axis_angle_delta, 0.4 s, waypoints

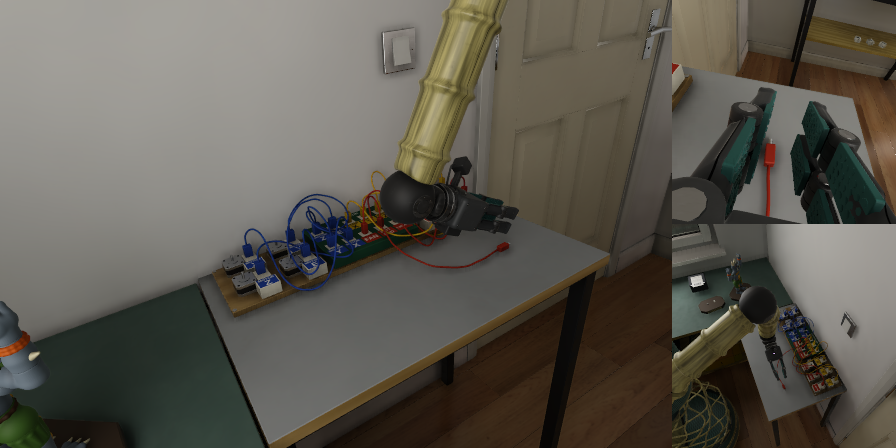R 591 -212 809, -10 -89 -44, -98 15 -8, 26. Base. Camera 182 390 1174, 76 -46 -46, -56 -82 -11

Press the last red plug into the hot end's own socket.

position: 0.7 -0.5 -3.7; rotation: -0.80 0.41 0.44 13.9
base: 0.0 0.0 0.0
